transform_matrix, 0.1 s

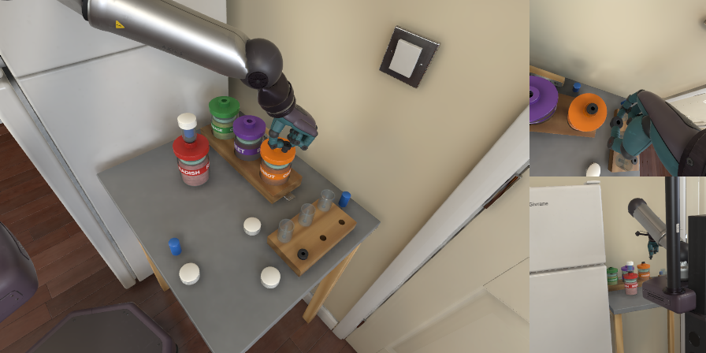R 622 -255 180, -11 7 -99, 83 -55 -13, 9, tips 18 29 107, 18 62 109, 6 45 63, -10 43 56, -22 42 50. Camera 171 -468 630, 58 34 -74, 57 -82 7
matrix: 0.550 0.828 -0.107 0.622 0.835 -0.546 0.072 -0.255 0.001 -0.129 -0.992 0.180; gripper: 0.009; thumb: 0.018 0.029 0.107; index: 0.018 0.062 0.109; middle: 0.006 0.045 0.063; ring: -0.010 0.043 0.056; little: -0.022 0.042 0.050

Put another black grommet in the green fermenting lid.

matrix: 0.487 0.859 -0.156 0.648 0.873 -0.479 0.088 -0.186 0.001 -0.180 -0.984 0.192; gripper: 0.000; thumb: 0.018 0.037 0.103; index: 0.020 0.051 0.103; middle: 0.006 0.044 0.063
